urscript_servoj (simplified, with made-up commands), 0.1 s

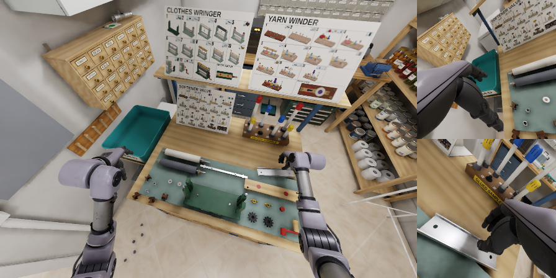R joints 26 21 68 25 -67 -5, 583 -440 85, -14 6 -99, 99 -4 -14, 29, tips 15 24 125, 22 68 126, 5 68 125, -11 40 66, -27 38 59. L joints 13 21 126 13 -99 17, 487 356 291, 4 3 -100, -99 -14 -4, 96, tips 15 12 123, 26 -105 124, 5 -106 125, -16 -106 122, -40 -102 103. Torso joints 649. Base. Head 0 55. Camera 232 0 852, 57 0 -82, 0 -100 0
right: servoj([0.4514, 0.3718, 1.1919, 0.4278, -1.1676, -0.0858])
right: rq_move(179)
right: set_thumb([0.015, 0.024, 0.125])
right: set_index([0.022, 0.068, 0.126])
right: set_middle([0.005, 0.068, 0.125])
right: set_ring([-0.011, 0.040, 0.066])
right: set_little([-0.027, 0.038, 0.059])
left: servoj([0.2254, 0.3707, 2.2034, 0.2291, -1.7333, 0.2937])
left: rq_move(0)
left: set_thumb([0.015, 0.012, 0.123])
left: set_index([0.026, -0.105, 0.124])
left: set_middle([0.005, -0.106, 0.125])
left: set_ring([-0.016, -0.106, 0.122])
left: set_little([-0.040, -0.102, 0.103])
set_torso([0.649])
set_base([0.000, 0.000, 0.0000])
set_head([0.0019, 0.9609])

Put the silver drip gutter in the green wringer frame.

right: servoj([0.4589, 0.3686, 1.1733, 0.4250, -1.1547, -0.0935])
right: rq_move(193)
right: set_thumb([0.015, 0.028, 0.125])
right: set_index([0.022, 0.064, 0.126])
right: set_middle([0.005, 0.064, 0.125])
left: servoj([0.2260, 0.3717, 2.2029, 0.2311, -1.7334, 0.2947])
set_base([0.000, 0.000, -0.0001])
